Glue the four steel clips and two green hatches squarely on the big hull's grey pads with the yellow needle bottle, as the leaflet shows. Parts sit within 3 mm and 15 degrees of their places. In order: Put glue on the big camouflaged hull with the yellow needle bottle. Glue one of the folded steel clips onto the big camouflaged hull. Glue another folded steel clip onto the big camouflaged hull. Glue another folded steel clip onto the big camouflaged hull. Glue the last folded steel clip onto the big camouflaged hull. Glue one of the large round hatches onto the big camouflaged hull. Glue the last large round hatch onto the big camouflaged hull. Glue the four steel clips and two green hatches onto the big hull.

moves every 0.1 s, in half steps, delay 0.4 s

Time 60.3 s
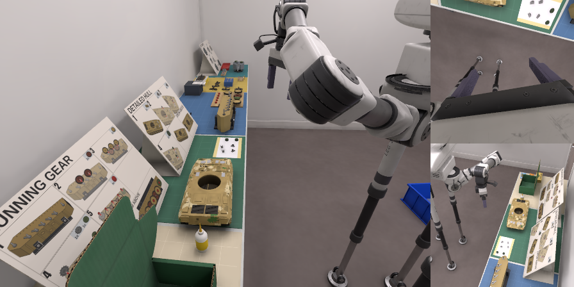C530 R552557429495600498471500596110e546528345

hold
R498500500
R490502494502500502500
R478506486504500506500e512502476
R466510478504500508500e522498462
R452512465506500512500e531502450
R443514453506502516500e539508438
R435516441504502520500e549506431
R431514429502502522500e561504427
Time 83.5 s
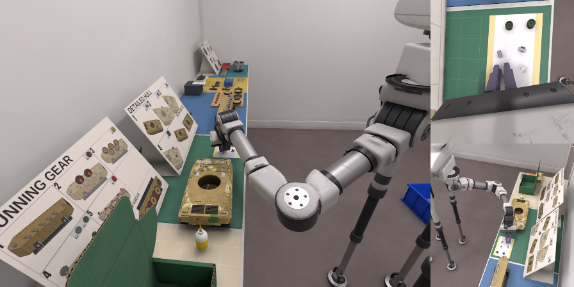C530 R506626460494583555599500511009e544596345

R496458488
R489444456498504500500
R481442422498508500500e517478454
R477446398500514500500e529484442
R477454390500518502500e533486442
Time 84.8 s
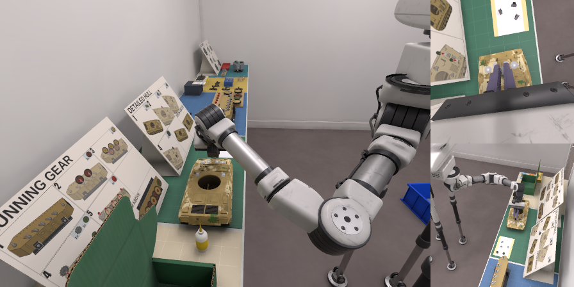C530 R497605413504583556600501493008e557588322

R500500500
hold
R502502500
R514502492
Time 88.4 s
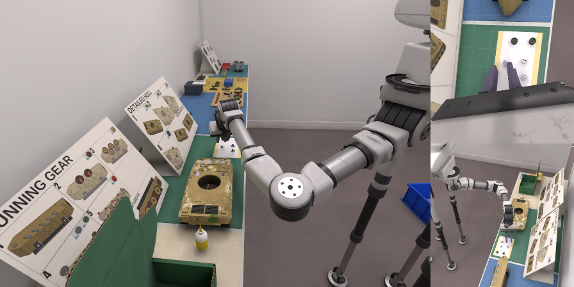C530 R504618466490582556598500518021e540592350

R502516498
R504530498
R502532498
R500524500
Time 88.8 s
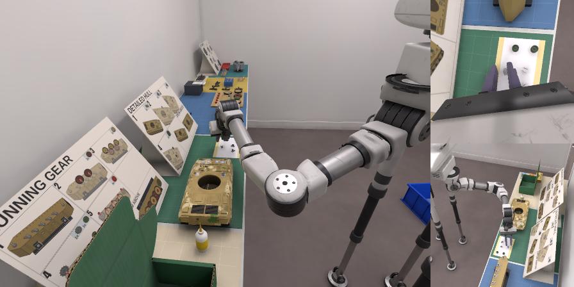C530 R504620469489582556598500519021e539592353

R500514500
hold
hold
R500500500500500500479
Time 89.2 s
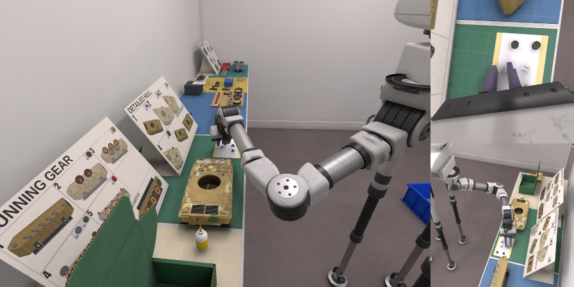C530 R505626469489582556598500519021e541596352

hold
hold
hold
hold
hold
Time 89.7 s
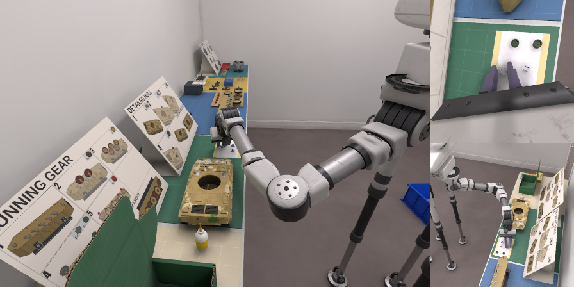C530 R505626469489582556598500519020e541596352

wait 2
R498480496
R492458488500502500500
R476450460500508500500
R461452428500512500500
R451456405500514498500
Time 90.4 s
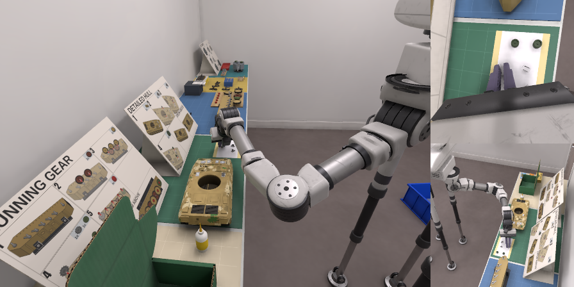C530 R505626469489582556598500519008e541595352

R449460397500514500500e521488452
R449466393500512500500
R449474391500510500500
R449478389498510500500
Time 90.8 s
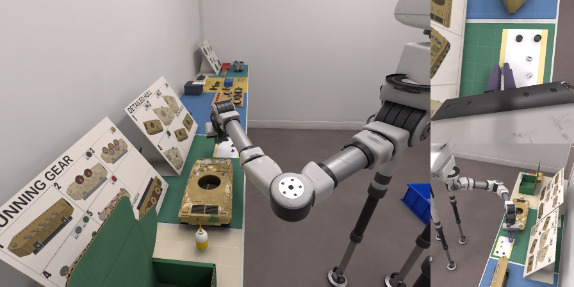C530 R499615458492582557599501513008e542590344

R449482389498512500500
R449486393500514500500
R453490401500514500500
R463492422498512500500
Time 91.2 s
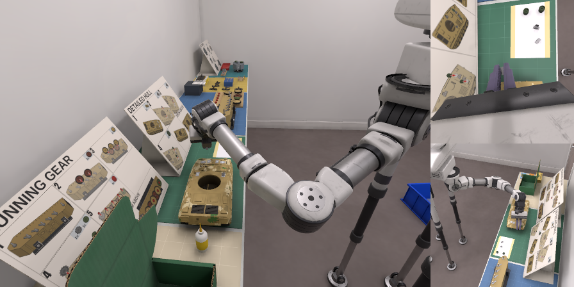C530 R487608434497582558600501504008e547587334

R475494448498508500500
R488498474
hold
R500500500500500500500
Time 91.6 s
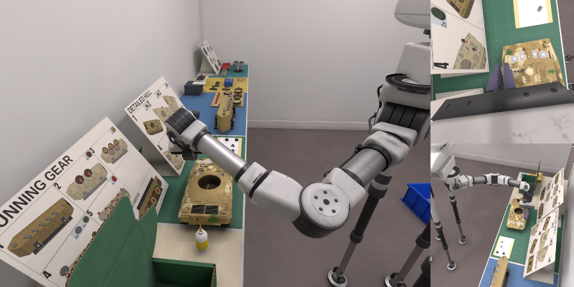C530 R477605412503582558600500494008e548583331

hold
R502502500
R514504494
R528506486
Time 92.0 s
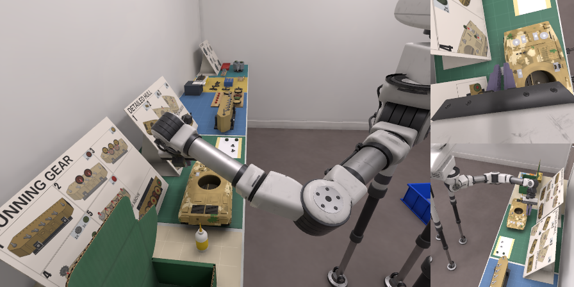C530 R475605407505582557600500491008e548582331

R538514482
R540522482e530534476
R526522488e520528486
R510518496
R502510500
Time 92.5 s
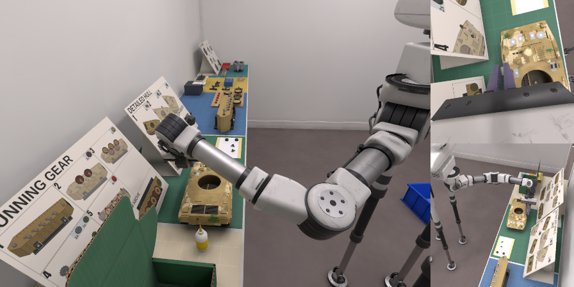C530 R479606405505582557600501491008e552585327

R500504500500502500510
R498502498500500500507
R498502500500500500500
R500500500
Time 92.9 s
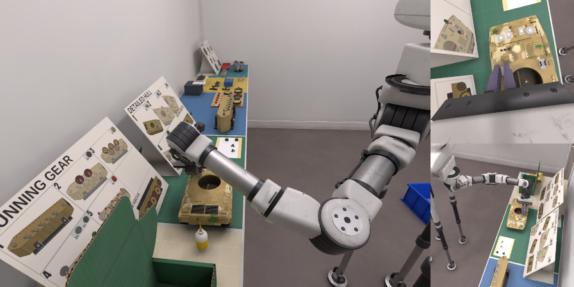C530 R483610403505582557600500491008e555589325

hold
hold
hold
hold
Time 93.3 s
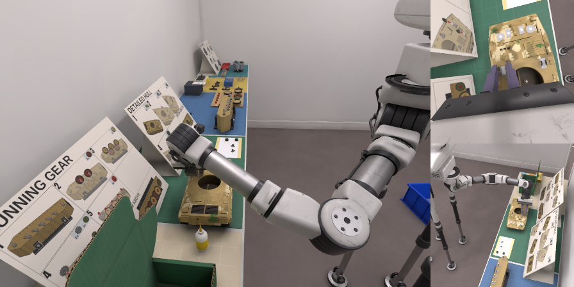C530 R483610403505582557600500490018e555589325

hold
R500482502500498500500
R504466510500494500506
R518470540502480500500
R529484570502464500500
R539498590502454498500
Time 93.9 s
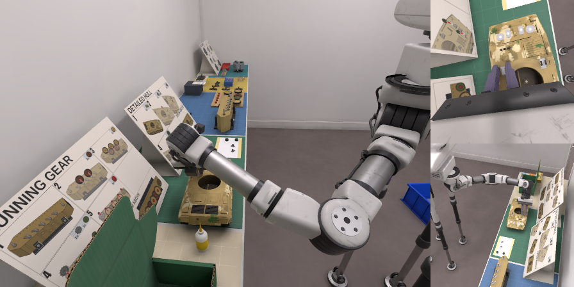C530 R483610403505582557600500491015e555588325

R545506601502450500500
R549516603502452500500e492512516
R549520601502454500500e480510530
R549524599502454500500e469510542
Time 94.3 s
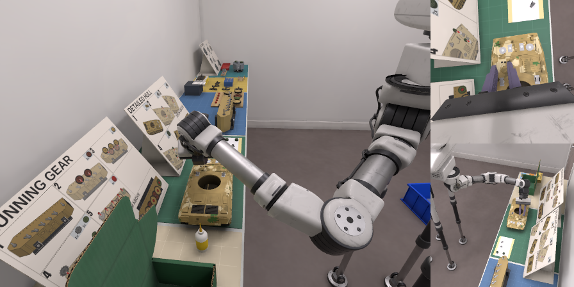C530 R487605411497582558600500506021e556588324

R551526599500454500500
R551528597500452500500
R549530595500450500500
R547530593502448500500
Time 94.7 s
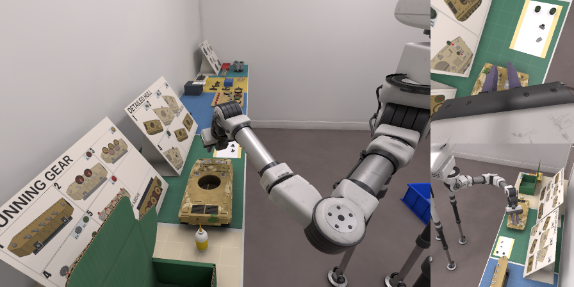C530 R497608433476581553591500541021e554590327

R543530585502448500500
R533524564502458500500
R521516542502470500500
R510508520502482500500
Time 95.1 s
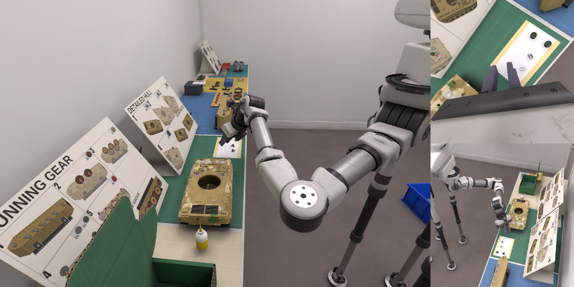C530 R509615457457581539567501574021e540592350

R504504506500494500500
hold
hold
R500514498
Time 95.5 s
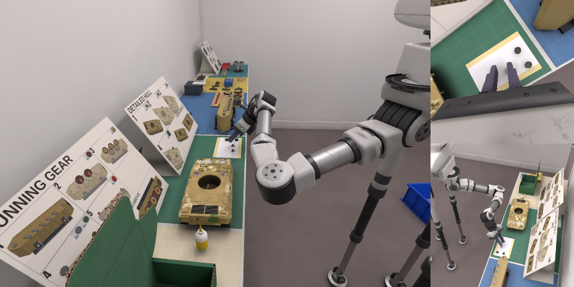C530 R516619469447581526544500590021e536594367

R500528498
R498530498
R498522500
R500512500
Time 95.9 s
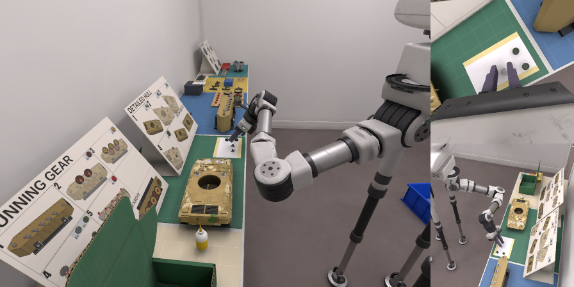C530 R516620469447581525543500590021e536594367

hold
hold
R500500500500500500479
hold
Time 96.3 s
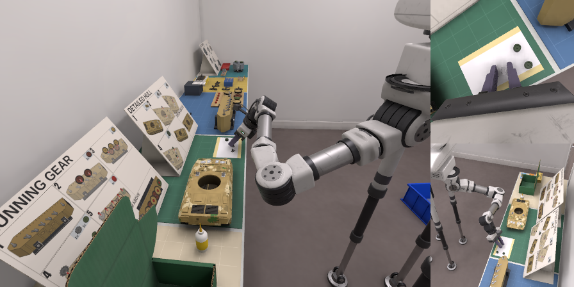C530 R516626469447581525543500590021e537596366

hold
hold
hold
hold
hold
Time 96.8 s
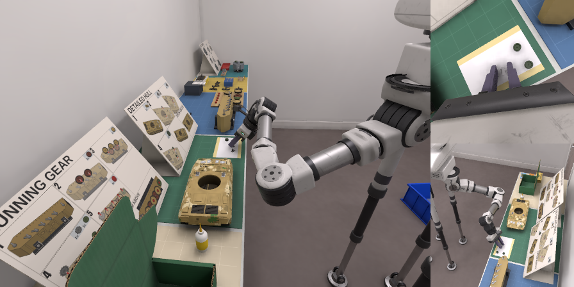C530 R516626469447581525543500590020e537596366

hold
R500480498500504498500
R496458490498512498500
R488448468494538494500
R483448442492564490500e519470402
R475452416494576492500e539480380
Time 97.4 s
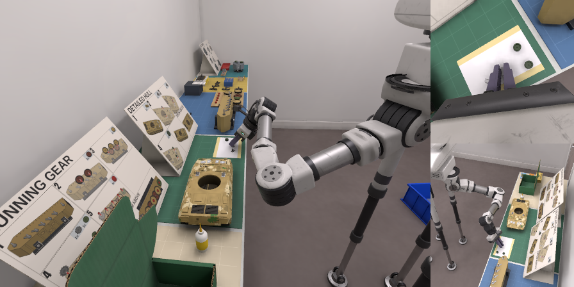C530 R516624469447581526544500590008e537596365

R469458400496576496500e549482385
R465468392498570498500e555492397
R465476386498566498500e551496421
R465484386496564498500e541496442
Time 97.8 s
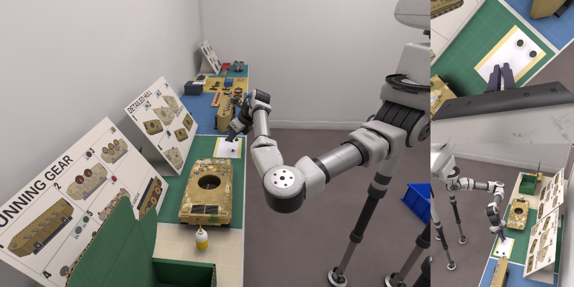C530 R513614460462585538571501570008e538590354

R469490392494562498500
R477494414496552500500
R485498442496536500500
R492500470496520500500
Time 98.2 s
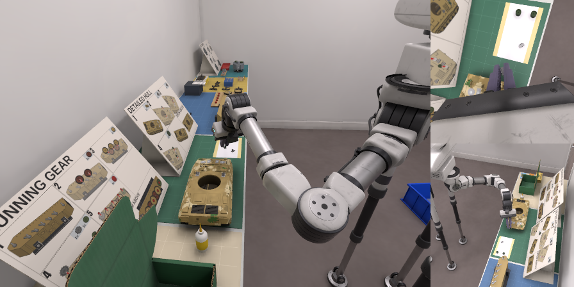C530 R505607433490586550598500519008e551588329

hold
hold
hold
R484504508
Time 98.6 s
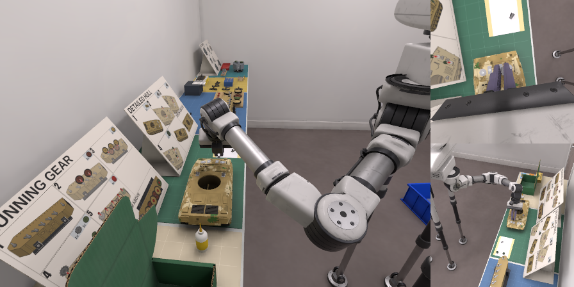C530 R501606419505587549600500490008e554586325

R468508516500498500500
R460520520
R460528518
R474528510
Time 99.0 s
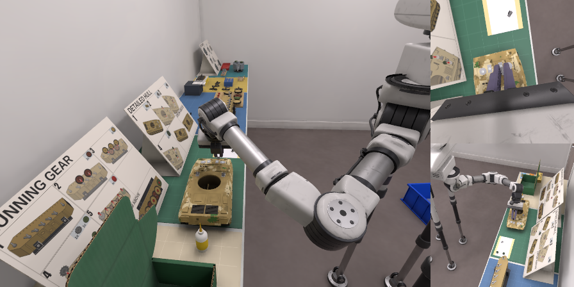C530 R500607420505587548599500490008e553586326

R490522502
hold
R500506498498500500510
R500506498498500500507
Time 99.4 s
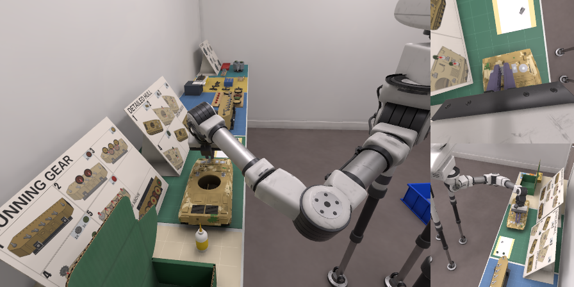C530 R492612424505587548600500491008e549586331

hold
hold
hold
hold
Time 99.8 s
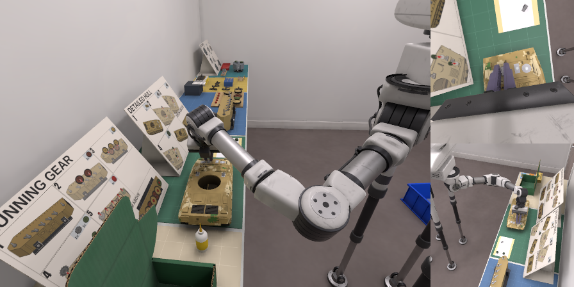C530 R492612424504587548600500491008e549587331

hold
hold
R502480506500502500500
R508466516502508500506
R529476544506528498500
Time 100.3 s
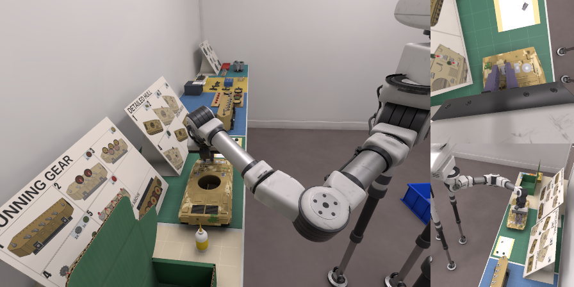C530 R492613423504588548600500491015e549587331

R551500573510550496500
R565522591510562496500
R573534595508568496500
R573540595506564496500
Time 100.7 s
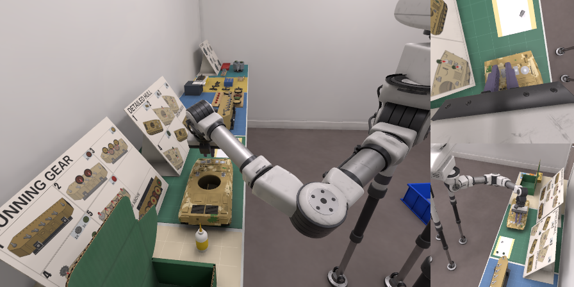C530 R495608428510586549598500481020e547585334

R565538589506556496500
R551530569504542496500
R533522546502528498500
R516510524502514500500
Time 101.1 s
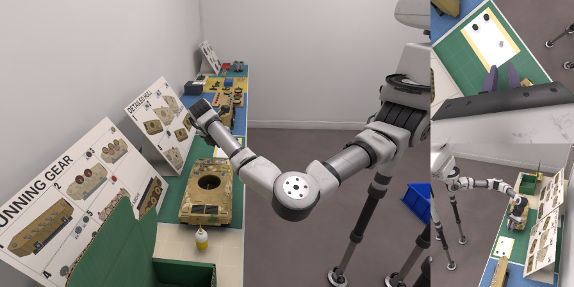C530 R510615448536583544578500437021e539589350

hold
hold
hold
hold
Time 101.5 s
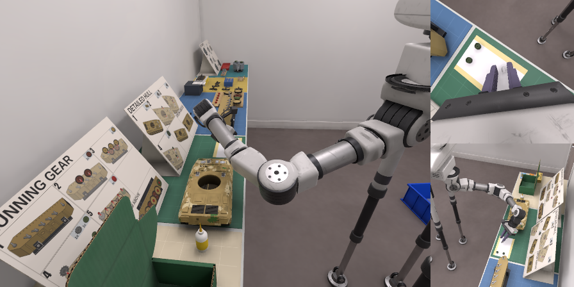C530 R518620459546581536561500421021e536590361

R500514500
R502528500
R500530500e508524502
R500522500e506518502
R500512500
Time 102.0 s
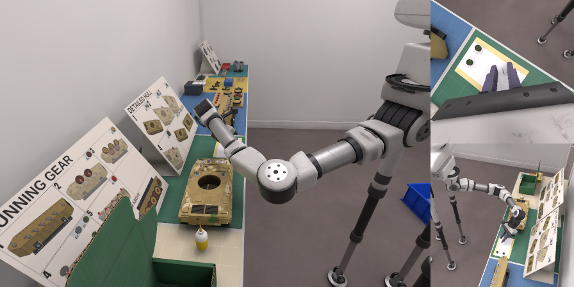C530 R518620459546581536561500421021e536591361

hold
hold
R500500500500500500479
hold
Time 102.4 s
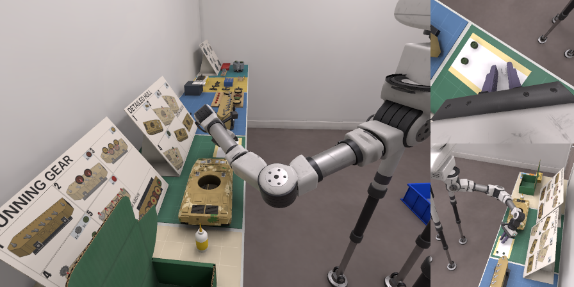C530 R518625459546581536561500421021e537594361

hold
hold
hold
hold
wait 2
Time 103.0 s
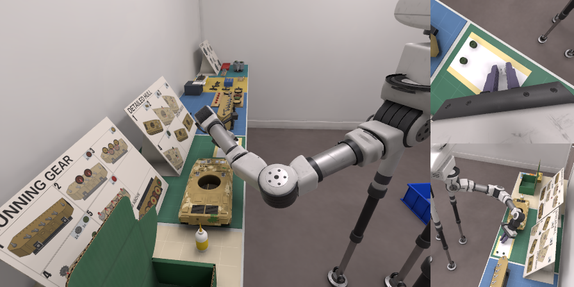C530 R518626459546581536561500421009e537594361

R498480498500498500500
R492460492500492500500
R472450468498474502500
R451450439496452504500
R433456421496440504500
R427464413496436502500
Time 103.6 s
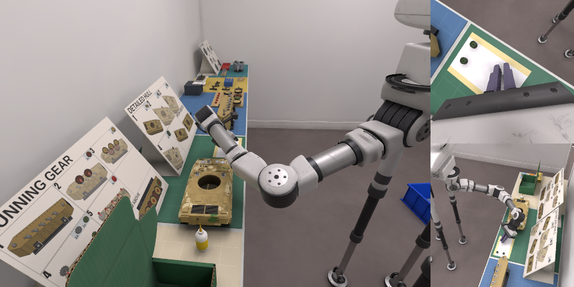C530 R518623459546581537562500422008e537592360

R427470409492436502500
R433474411490442504500
R449480429490454504500
R467488452492470502500
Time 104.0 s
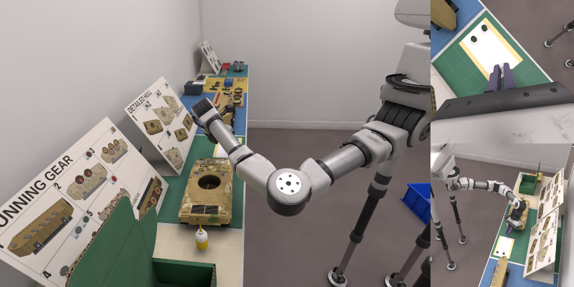C530 R506613445528583548586500450008e542589344

R484494476496484500500
hold
R500502500
hold
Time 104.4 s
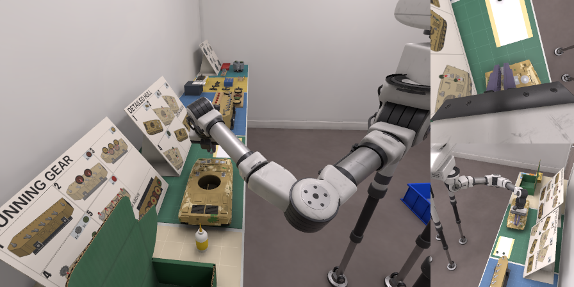C530 R493608428506587549599500487008e547584333

R500500500
hold
R506500496
R520502492
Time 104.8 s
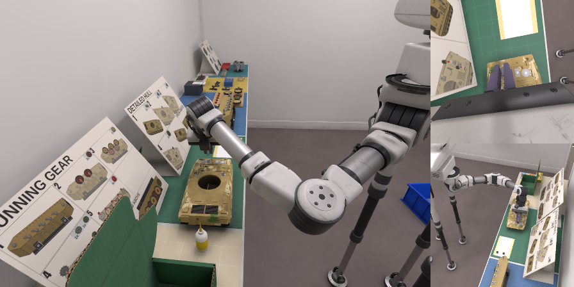C530 R492607426504587549600500491008e547583333

R530510486500502500500
R536518484
R528522486
R514520492
R504514498
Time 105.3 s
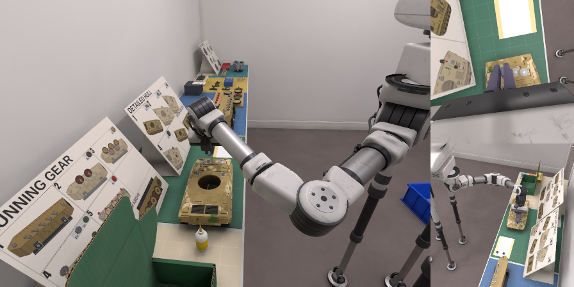C530 R495608425504587549600500491008e549585330

hold
R498500500500500500510
R498500500500500500507
hold
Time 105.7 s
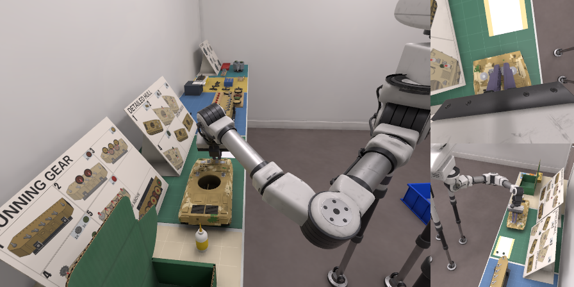C530 R500612423505587549600500490008e552588327

hold
hold
hold
hold
hold
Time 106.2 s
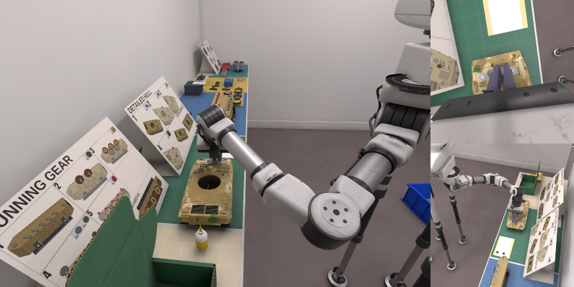C530 R500612423505587548600500490014e552588327

R500482504
R502466514502494500513e492492506
R501470544508472502500
R501486576514450502500
R505504598514442502500
R511518608508440502500e471512546
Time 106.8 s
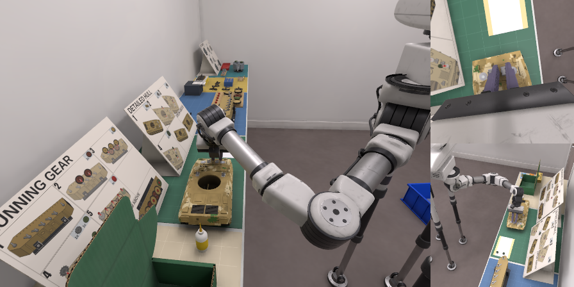C530 R499610423504587549600500491015e551587328

R515528610504442502500e459508568
R517532608502444502500e455508581
R521532606500442500500
R523530604500438500500
